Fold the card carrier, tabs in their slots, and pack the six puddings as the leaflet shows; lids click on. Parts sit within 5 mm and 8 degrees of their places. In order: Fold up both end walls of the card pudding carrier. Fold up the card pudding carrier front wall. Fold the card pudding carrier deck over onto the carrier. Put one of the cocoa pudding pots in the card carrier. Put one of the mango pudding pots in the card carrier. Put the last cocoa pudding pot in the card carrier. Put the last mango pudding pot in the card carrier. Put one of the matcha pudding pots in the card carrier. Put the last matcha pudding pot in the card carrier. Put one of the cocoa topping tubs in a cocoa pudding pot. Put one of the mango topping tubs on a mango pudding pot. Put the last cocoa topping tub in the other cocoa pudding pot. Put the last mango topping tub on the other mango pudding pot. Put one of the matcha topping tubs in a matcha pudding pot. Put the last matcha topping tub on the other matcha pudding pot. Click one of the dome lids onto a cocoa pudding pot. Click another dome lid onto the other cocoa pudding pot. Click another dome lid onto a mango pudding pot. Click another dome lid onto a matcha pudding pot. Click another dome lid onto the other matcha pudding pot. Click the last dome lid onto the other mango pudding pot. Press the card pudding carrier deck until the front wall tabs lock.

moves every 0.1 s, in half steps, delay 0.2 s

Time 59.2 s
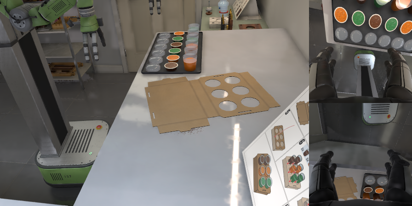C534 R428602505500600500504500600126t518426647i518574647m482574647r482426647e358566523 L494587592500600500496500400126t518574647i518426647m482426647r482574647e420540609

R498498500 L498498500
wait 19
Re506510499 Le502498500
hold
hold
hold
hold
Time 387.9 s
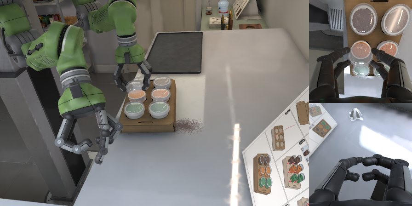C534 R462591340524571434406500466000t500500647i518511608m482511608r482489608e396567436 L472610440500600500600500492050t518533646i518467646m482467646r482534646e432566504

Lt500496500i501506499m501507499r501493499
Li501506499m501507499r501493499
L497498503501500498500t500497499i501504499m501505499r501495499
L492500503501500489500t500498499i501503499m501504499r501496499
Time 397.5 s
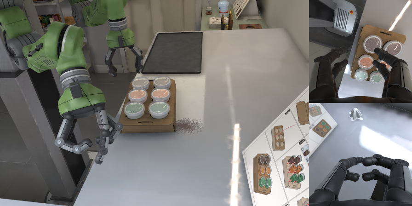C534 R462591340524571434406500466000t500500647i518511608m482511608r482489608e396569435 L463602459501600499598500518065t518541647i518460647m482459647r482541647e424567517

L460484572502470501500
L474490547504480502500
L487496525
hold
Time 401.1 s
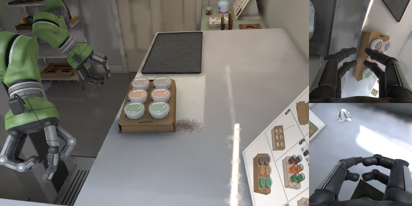C534 R439591331524571433406500466000t500500647i518511608m482511608r482489608e373569426 L444610458562578502578438512020t518518646i518482645m482482646r482517646e389573531

L530540483507524451500t500496499i500507498m500507498r500493498
L530542487504516467500t500508503i500490504m500490504r500511504
L530542492m500493502
L528538495499502497500
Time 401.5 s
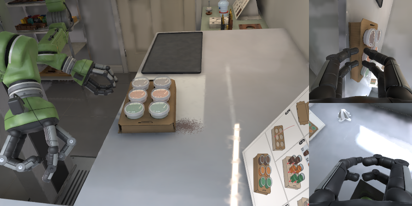C534 R439591330524571434406500466000t500500647i518511608m482511608r482489608e373569426 L451618453585553494553415497009t518514645i518488644m482489644r482511644e389576533

L524532500
L513520501
hold
hold
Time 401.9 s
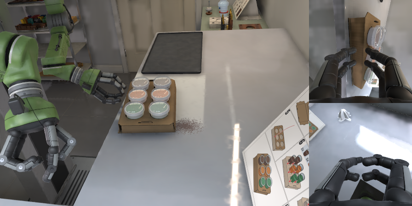C534 R439591330524571434406500466000t500500647i518511608m482511608r482489608e373569426 L456624452586550493550414496020t518519647i518482647m482482646r482518646e389577531

L498498504
L501498503
L508500502500502500500
L513502501
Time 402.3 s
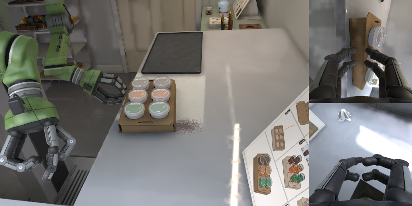C534 R439591330524571434406500466000t500500647i518511608m482511608r482489608e373569426 L456625452586550493550414496020t518519647i518482647m482482646r482518647e389577531

L517504501
L515504500
L511502501
L508502502
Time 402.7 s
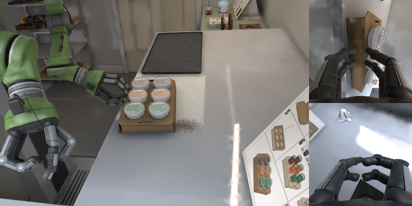C534 R439591330524571434406500466000t500500647i518511608m482511608r482489608e373569426 L460626452586550492550414496020t518519647i518482647m482482646r482518647e389578531

L506500501
L506500501
L507500499
L506500501
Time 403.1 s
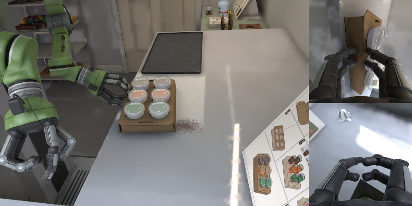C534 R439591330524571434406500466000t500500647i518511608m482511608r482489608e373569426 L461627452586550492550414496021t518519647i518482647m482482646r482518647e389578530

hold
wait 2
L501502503
L499504502
hold
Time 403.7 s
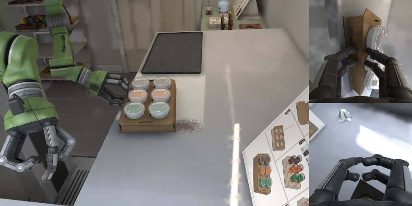C534 R439591330524571434406500466000t500500647i518511608m482511608r482489608e373569426 L462627452586551492550414496021t518519647i518481647m482481646r482518647e389578529

hold
hold
L497496501
L497494501
L499494502
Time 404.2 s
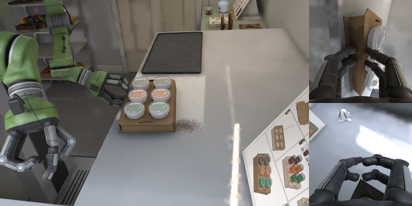C534 R439591330524571434406500466000t500500647i518511608m482511608r482489608e373569426 L462627452586550492550414496021t518519647i518481647m482481646r482519647e389578529

hold
hold
Li500501499
hold
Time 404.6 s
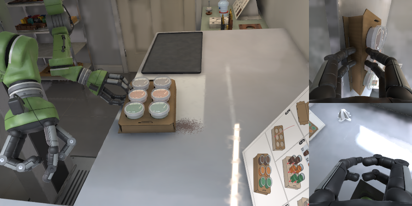C534 R439591330524571434406500466000t500500647i518511608m482511608r482489608e373569426 L462626452586550492550414496022t518519647i518481646m482481646r482519647e389578530

hold
L497500501i500501500
Li500501500
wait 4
Li500500501
L497500501
hold
hold
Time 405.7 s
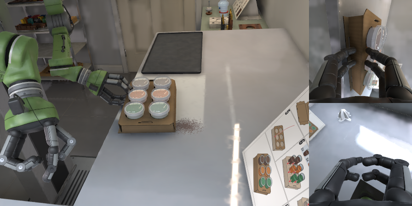C534 R439591330524571434406500466000t500500647i518511608m482511608r482489608e373569426 L462626452586550492550414496021t518519647i518482646m482481646r482519647e389578529

L499498502
Li500500499
L499502502
L499506502
L499508502
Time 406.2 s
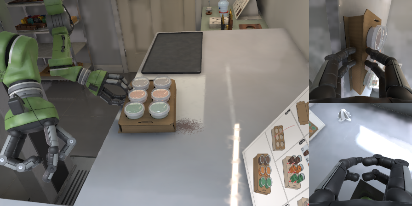C534 R439591330524571434406500466000t500500647i518511608m482511608r482489608e373569426 L462626452586550492550414496021t518519647i518482647m482481646r482519647e389578530

L499508502
L499508502t500499500
L499508502
L499508502500500500500
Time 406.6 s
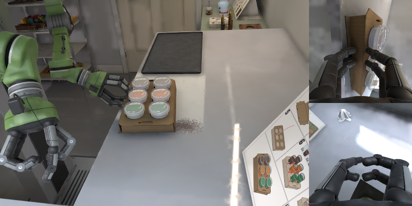C534 R439591330524571434406500466000t500500647i518511608m482511608r482489608e373569426 L461628452586550492550413496022t518520647i518482646m482481646r482520647e389578529

L499506502t500497499r500497499
L499502502
L498500504t500496498r500496499
L497496503t500495498r500495499
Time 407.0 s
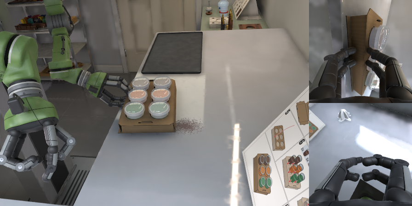C534 R439591331524571433406500466000t500500647i518511608m482511608r482489608e373569426 L461628452587549492549413496023t518521647i518482646m482482646r482521647e389578529

L495492502t500495499
L492490503i500503499m500504499r500495498
L490488502t500495498i500508497m500509497r500493497
L486490502t500495498i500509497m500509497r500492497
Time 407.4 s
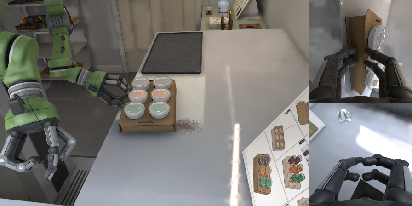C534 R439591330524571434406500466000t500500647i518511608m482511608r482489608e373569426 L461627452586550492550413496019t518517646i518482646m482482646r482518646e389578530

L484492501t500503501i500497501m500497501r500503502
L483494503
L483494503
hold
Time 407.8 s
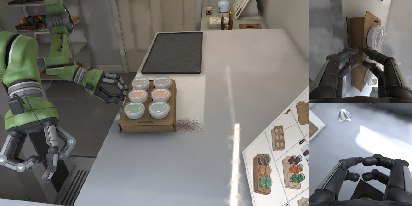C534 R439591330524571433406500466000t500500647i518511608m482511608r482489608e373569426 L458625452586550492550413496012t518515645i518486645m482487645r482514645e389578531

hold
Lr500501500
hold
L500500500
L509500500
L521502498
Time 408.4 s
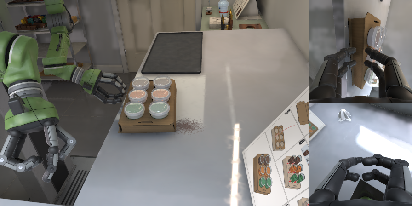C534 R439591330524571434406500466000t500500647i518511608m482511608r482489608e373569426 L456625452586550492550413496020t518518647i518482646m482482646r482518647e389577531

L521506498
L513510500
L505510502
L501510503
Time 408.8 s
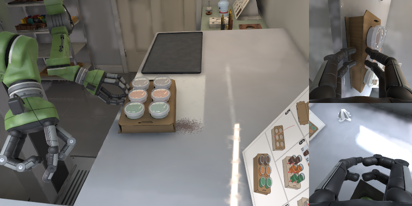C534 R439591330524571434406500466000t500500647i518511608m482511608r482489608e373569426 L460626452586550492550413496020t518518647i518482646m482482646r482518647e389578530

L499510502
L499510502
L499508502
L502508501
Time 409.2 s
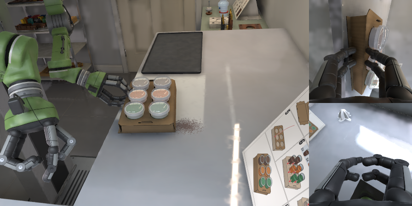C534 R439591331524571433406500466000t500500647i518511608m482511608r482489608e373569426 L461628452586550492550413496022t518519647i518482646m482482646r482520647e389578529

Lr500497499
L501506503t500497499
Lr500496499
Lt500496499
Lr500495499
L501508503t500495499
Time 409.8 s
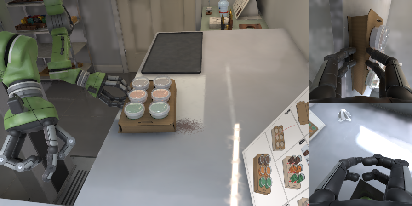C534 R439591331524571433406500466000t500500647i518511608m482511608r482489608e373569426 L460628452587549492549413496023t519521647i518482646m482482646r482521647e389578529

Lr500494499
L501504503t500494499
L501500503r500493499
L501498503t500494499
L499496502
L499494502r500495499
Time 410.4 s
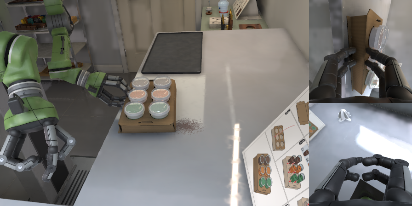C534 R439591331524571433406500466000t500500647i518511608m482511608r482489608e373569426 L461628452587549492549413496021t519519647i518482646m482482646r482519647e389578529

L497492503
L495490502r500497499
L493488501t500500499r500500499
L488490501t500503500r500503500
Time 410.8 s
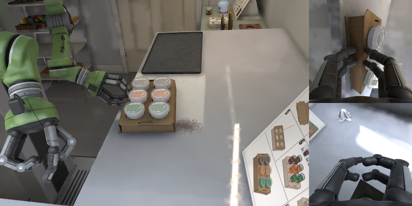C534 R439591330524571434406500466000t500500647i518511608m482511608r482489608e373569426 L461626452586550492550413496017t519515646i518482646m482482646r482515646e389578530

L485494504t500504501r500504501
L483496503
L483496503
L488498503r500501500
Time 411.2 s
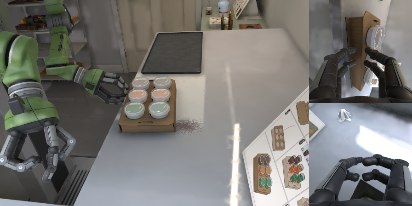C534 R439591330524571434406500466000t500500647i518511608m482511608r482489608e373569426 L458625452586550492550413496020t519518646i518482646m482482646r482517646e389577531

hold
hold
hold
L490488502t500505500i500495500m500495500r500505500
L481474502
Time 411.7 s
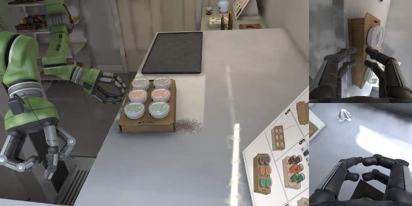C534 R439591330524571434406500466000t500500647i518511608m482511608r482489608e373569426 L456625452586550492550413496021t519518647i518482646m482482646r482518646e389577531

L475458506
L475448511
L485432519t500506500i500494500m500493500r500507500
L494420528t500511500i500488500m500488500r500512500
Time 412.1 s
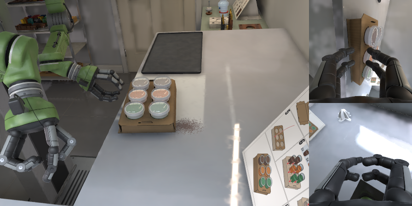C534 R439591330524571434406500466000t500500647i518511608m482511608r482489608e373569426 L453620453586550492550414496029t519523647i518477646m482478646r482522647e389577533

L502412534t500516500i500484500m500483500r500516500
L504410535t500515500i500485500m500485500r500515500
L504410535
L504416535
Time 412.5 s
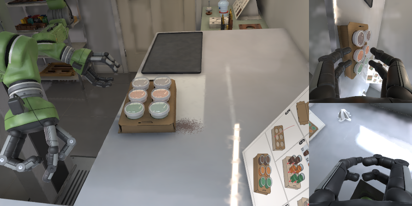C534 R439591330524571434406500466000t500500647i518511608m482511608r482489608e373569426 L451604458586550492550414496050t519533647i518467646m482467647r482533647e388574539

L505434528
L502454519
L500476509m500499500
hold
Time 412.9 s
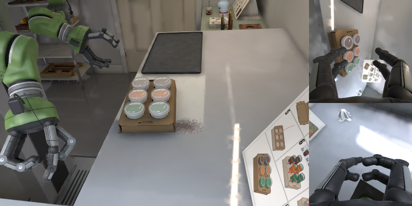C534 R439591331524571433406500466000t500500647i518511608m482511608r482489608e373569426 L452588464586551492550414496069t519543647i518458646m482458647r482542647e387571544

hold
hold
hold
L499500502
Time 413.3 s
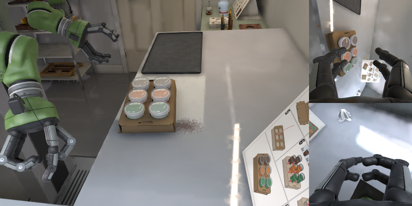C534 R439591331524571433406500466000t500500647i518511608m482511608r482489608e373569426 L452585465586550492550413496069t519543647i518458646m482457647r482542647e387570544

hold
hold
hold
hold
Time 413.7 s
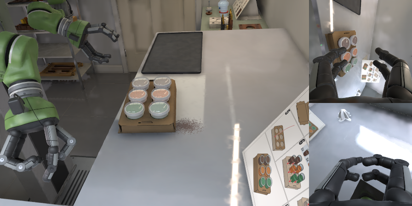C534 R439591331524571433406500466000t500500647i518511608m482511608r482489608e373569426 L452585465586550492550413496069t519543647i518458646m482457647r482542647e387571544

hold
hold
hold
